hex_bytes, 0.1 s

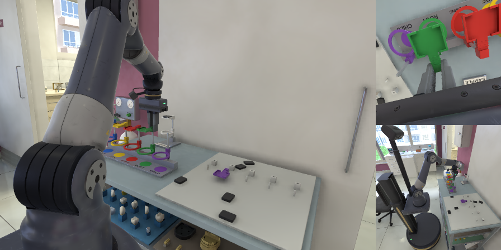R -130 232 869, 1 100 2, -84 0 55, 13. Base. Camera 383, 1 24 97, 100 -4 0

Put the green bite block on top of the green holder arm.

800804811800800800FF3800800800
